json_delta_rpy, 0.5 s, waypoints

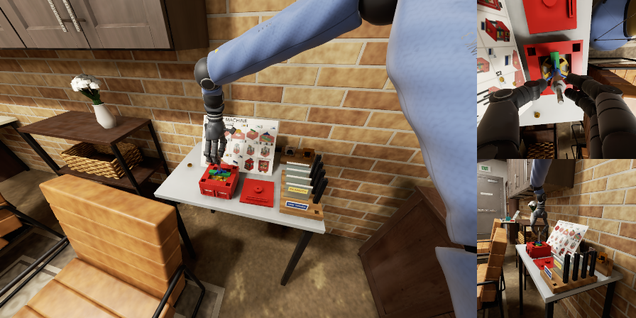R 712 133 157, -5 2 -100, -95 30 5, 33, tips 0 -29 177, 15 27 178, -15 27 177. Base. Head 4 37. Camera 137 -4 586, 80 6 -60, 7 -100 -1

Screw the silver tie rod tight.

{"arm": {"position": {"x": -4.1, "y": 1.7, "z": 0.0}, "rotation": {"roll": -0.1, "pitch": -0.3, "yaw": 58.4}, "grip": 0.21, "thumb": {"thumb_x": 0.0, "thumb_y": 0.0, "thumb_z": 0.1}, "index": {"index_x": 0.0, "index_y": -0.4, "index_z": 0.0}, "middle": {"middle_x": 0.0, "middle_y": 0.2, "middle_z": 0.0}}, "base": {"forward": -0.4, "left": -0.1, "turn_left": 0.0}}
